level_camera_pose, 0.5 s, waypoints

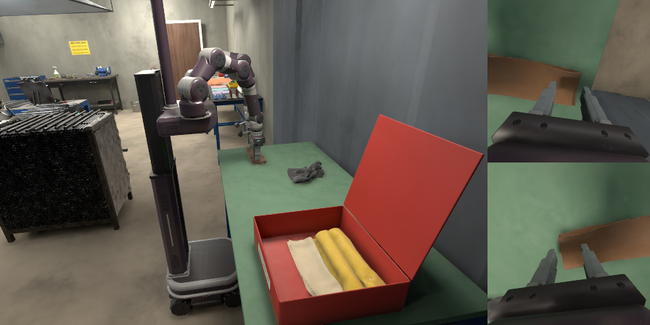R 49 588 1438, -1 100 0, -12 0 99, 48. L 21 588 1656, -1 100 0, -12 0 99, 48. Base. Camera 631, -2 40 92, 100 4 0
R512647609499600500488500599048 L505647664499600500488500599048 B500500500

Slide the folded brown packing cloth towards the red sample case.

R515648608499600499488501599048 L507648666499600500488500599048
